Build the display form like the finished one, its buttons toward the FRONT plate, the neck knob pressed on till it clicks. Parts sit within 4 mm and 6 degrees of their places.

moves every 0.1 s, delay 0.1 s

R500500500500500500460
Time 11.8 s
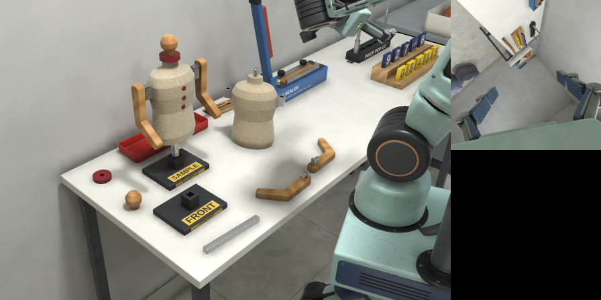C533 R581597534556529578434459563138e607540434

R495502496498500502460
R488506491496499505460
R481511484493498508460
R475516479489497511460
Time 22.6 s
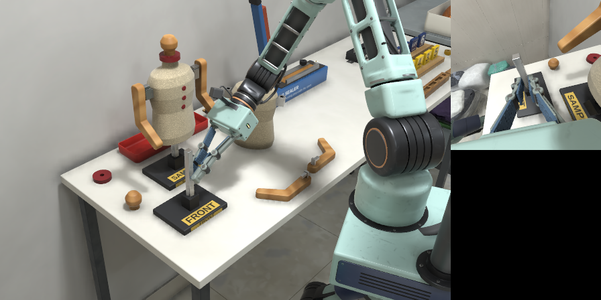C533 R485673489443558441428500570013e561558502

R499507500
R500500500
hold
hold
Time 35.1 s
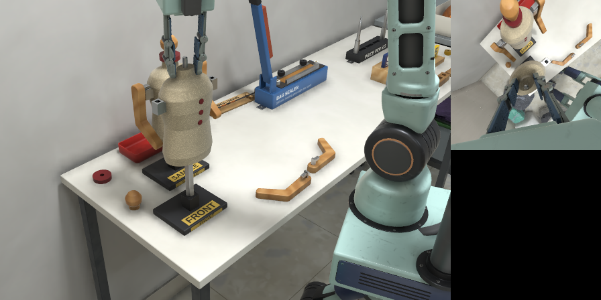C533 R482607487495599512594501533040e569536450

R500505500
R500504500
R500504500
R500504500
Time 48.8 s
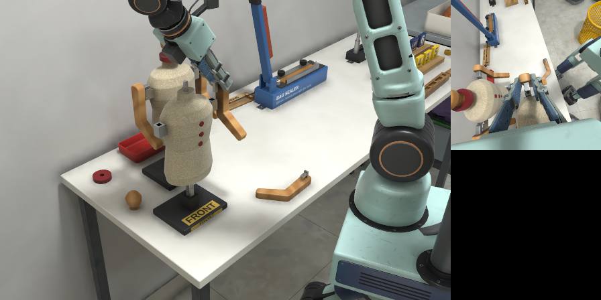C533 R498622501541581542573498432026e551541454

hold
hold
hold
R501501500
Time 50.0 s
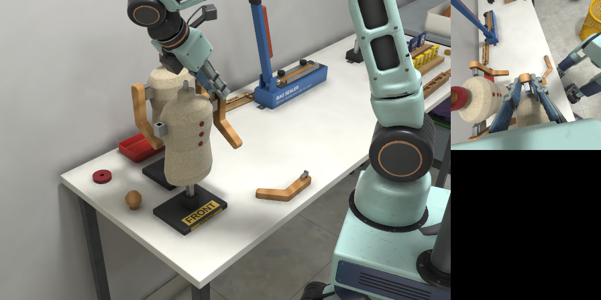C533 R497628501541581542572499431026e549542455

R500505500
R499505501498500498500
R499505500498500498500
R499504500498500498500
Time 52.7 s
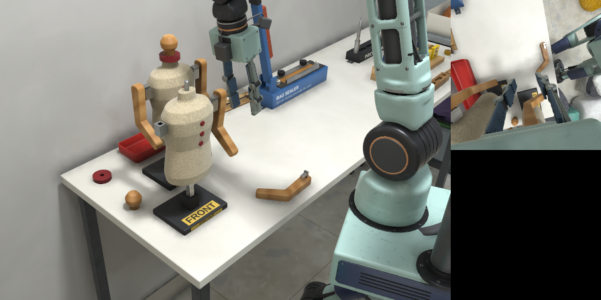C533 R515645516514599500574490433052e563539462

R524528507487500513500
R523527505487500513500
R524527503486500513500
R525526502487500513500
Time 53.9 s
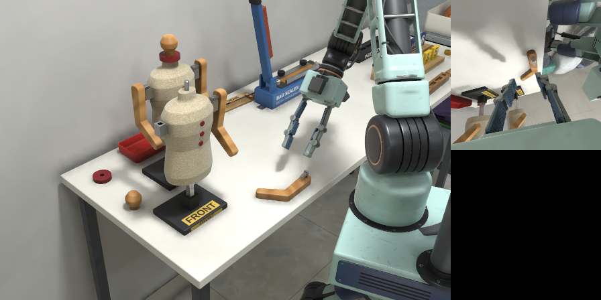C533 R551677521455571445576498435052e580560508

R516521495492500510500e520531528
R509520494495500506500
R502516494
R499509496
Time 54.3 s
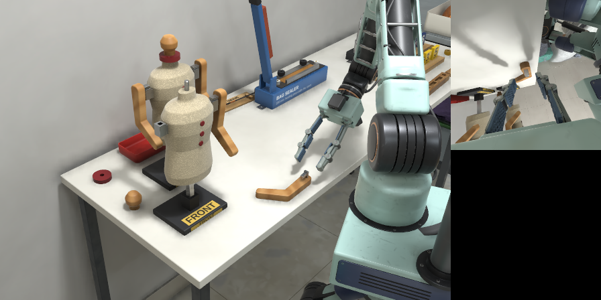C533 R557686519447558438576501435052e586571517

R500503498
hold
R500500500
R499501499
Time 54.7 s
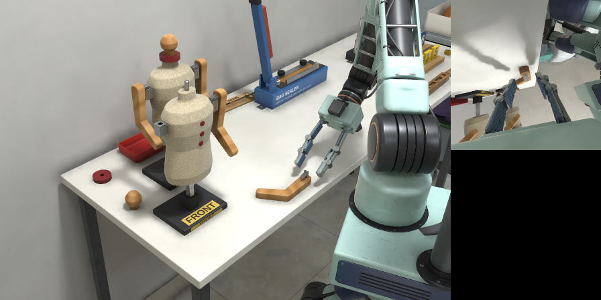C533 R556687518447559438576501435052e586571517

R497507496
R495514493
R494516492
R494513493
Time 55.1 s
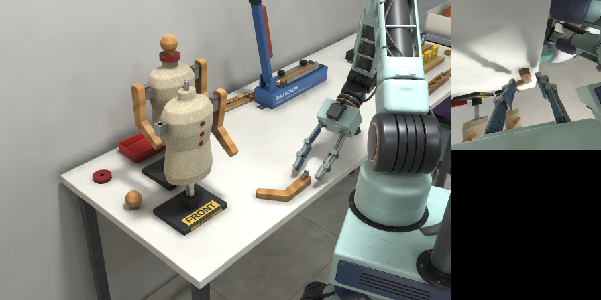C533 R555690516447559438576500435052e585573518

R496508495
hold
hold
hold
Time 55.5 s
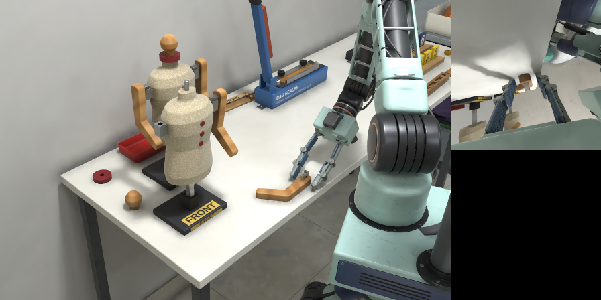C533 R554694514447559438576500435052e585574519

R500500500500500499460
R500500500500500499460
R500500500500500500460
R500500500500500500460
R500500500500500500470
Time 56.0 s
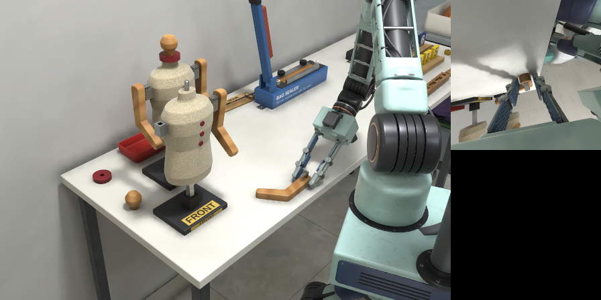C533 R554694514448559439576500435027e585574519

hold
hold
hold
hold
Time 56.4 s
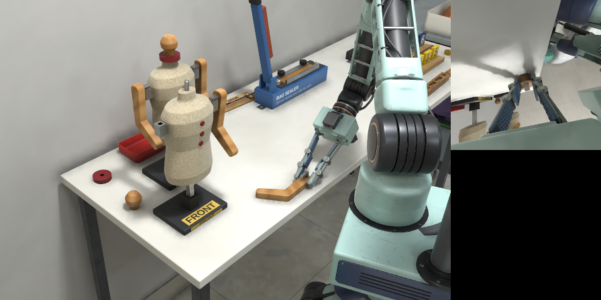C533 R554694514448559439576500435026e585574519

hold
R498487498501499501500
R495473496502497502500
R492468492506492503500
R489471489508487505500
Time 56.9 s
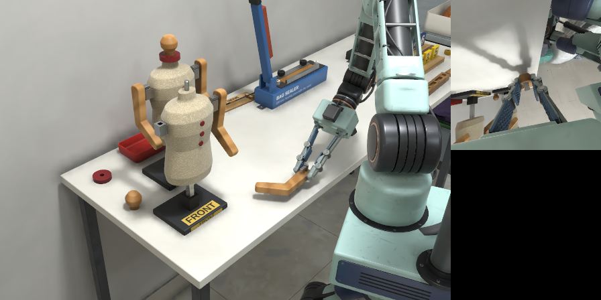C533 R552687513449560439578503438026e584569516

R488475488509485506500
R488479489509485506500
R488480488509485507500
R486479487509486507500
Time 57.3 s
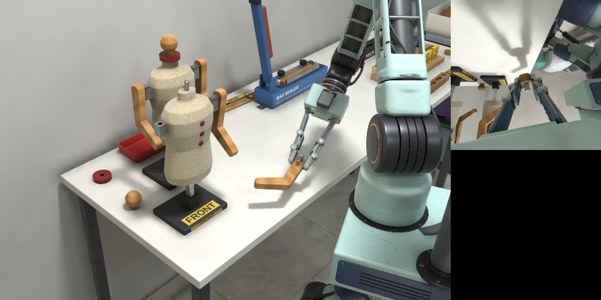C533 R547676508457565437589518458026e580558505

R484479485509486507500
R483479484509485507500
R481479483508485507500
R479478482508485507500
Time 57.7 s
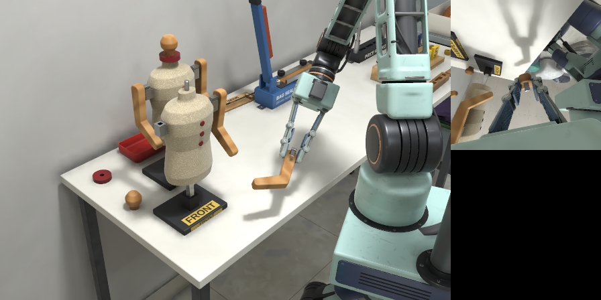C533 R540667501464570439593532482026e577549494

R477477481509486507500
R476477480509486508500
R474478478508485508500
R472478477508485508500
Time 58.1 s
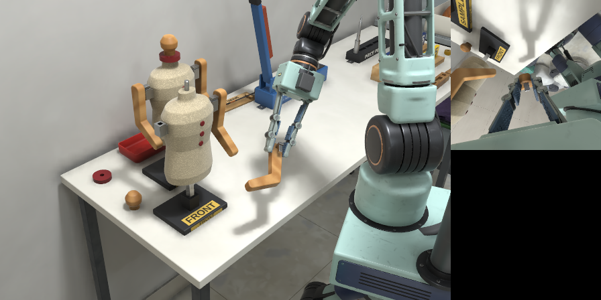C533 R530657492470575442590542508026e575542479

R471478476508486508500
R470477475508486509500
R468477475507485509500
R467478475507485508500
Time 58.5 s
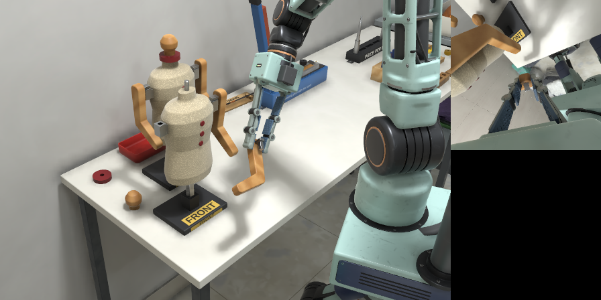C533 R517648482473580445580550533026e574538465

R466479475508485509500
R467479475508486509500
R468479476507486509500
R467480477507486509500
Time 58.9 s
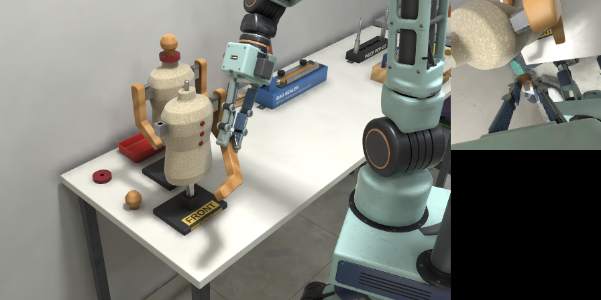C533 R503639471476583450564553556026e574536454

R468481478507486509500
R468481479507485510500
R469482481506485510500
R470483483506486510500
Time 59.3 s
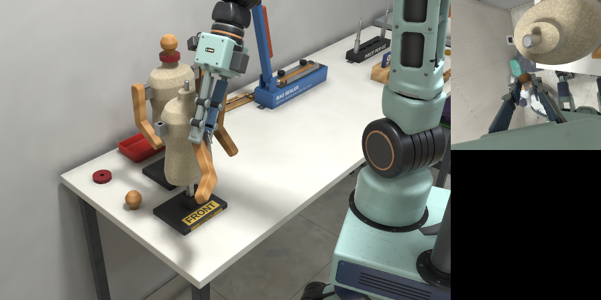C533 R489630461475585454542552574026e574535450

R472484485507486510500
R475485487507486509500
R477486490507485509500
R479487494506485510500
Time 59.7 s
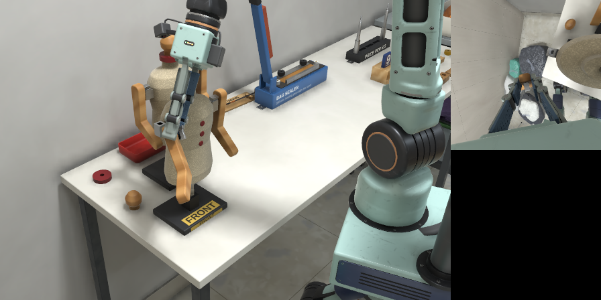C533 R476623454473587458514547587026e571536451

R482488497506486510500
R484490500506486510500
R487492502506485510500
R490493505506486510500
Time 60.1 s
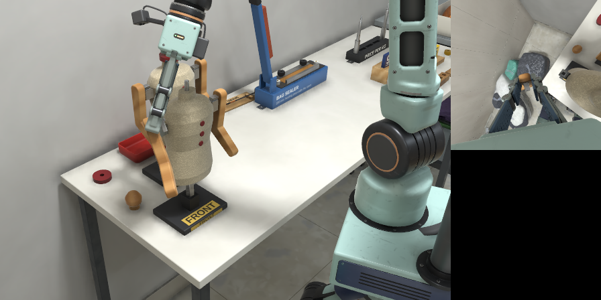C533 R469618454470586459487539591026e570536453

R492493508506486511500
R494495510506486510500
R496497512505486510500
R498498513505485510500
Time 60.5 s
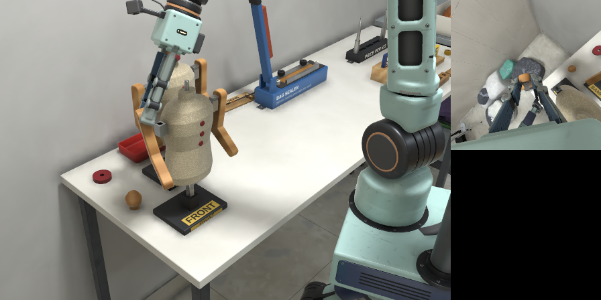C533 R466616458465585460462527589026e569536454

R500500514506485510500
R500501514506486511500
R501502514505486511500
R502504516505486510500
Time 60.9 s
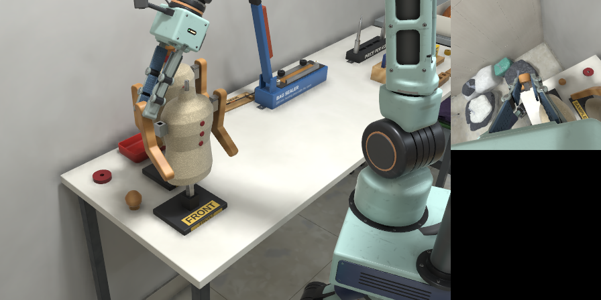C533 R466616463461582459443513581026e569536455

R503508516504487508500
R504511515504489507500
R503514511502494505500e500502512
R502515508501498502500
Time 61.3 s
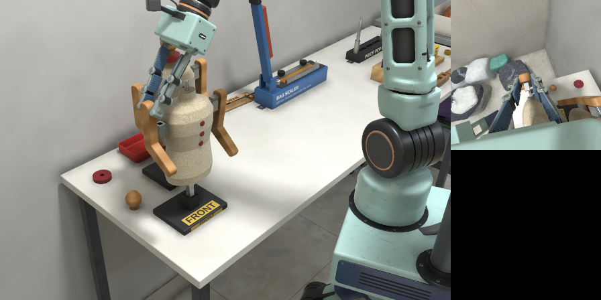C533 R467621470458580456428501570026e569537460

R501510504
hold
hold
hold
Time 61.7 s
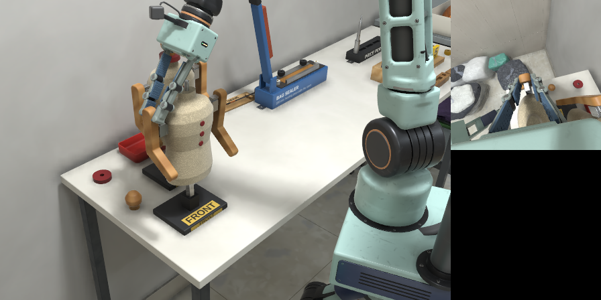C533 R468624471458580456428500569026e568537462

R501500500500499500500
R501501500
R501503500
R501505500
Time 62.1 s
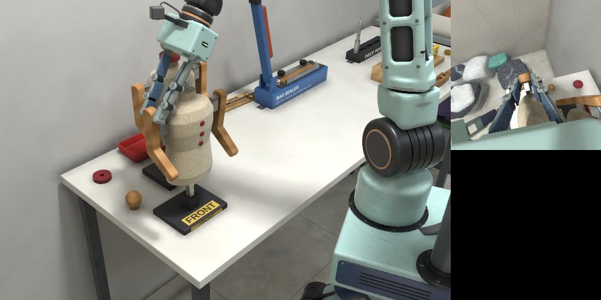C533 R468624471459580456427500569026e568538462

R500505500
R500505500
R500506500
R500506500
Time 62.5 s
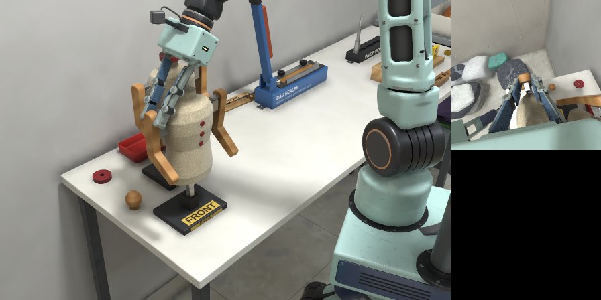C533 R468626471459580456427500569026e568538463

R500500500
R500496499
hold
hold
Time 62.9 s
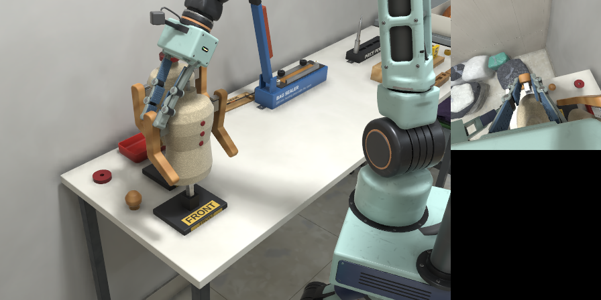C533 R468626471459580456428500569026e568538462

hold
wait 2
R501498500
R501496500
R501494500
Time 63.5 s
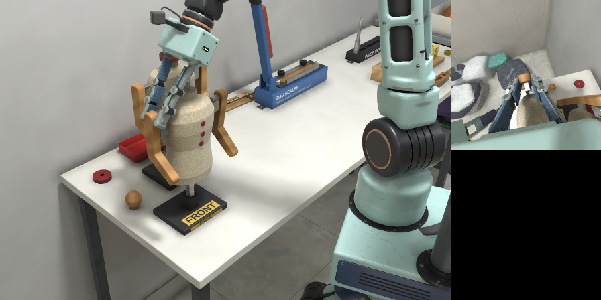C533 R468626471459580456427500569026e568538462

R500496502500500501500
R500498503499501502500
R500502503499501502500
R500504501
